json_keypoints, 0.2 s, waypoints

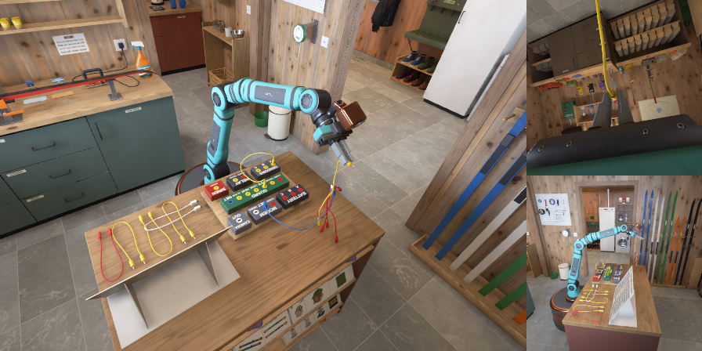R 853 360 446, 88 21 -43, -23 97 0, 12. Base. Camera 1442 -65 979, -71 20 -67, 23 97 4
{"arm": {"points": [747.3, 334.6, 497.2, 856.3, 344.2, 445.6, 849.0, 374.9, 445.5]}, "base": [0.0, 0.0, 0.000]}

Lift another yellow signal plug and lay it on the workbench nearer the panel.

{"arm": {"points": [729.0, 321.8, 571.2, 838.9, 333.8, 523.4, 835.0, 353.4, 523.5]}, "base": [0.1, 0.1, 0.000]}
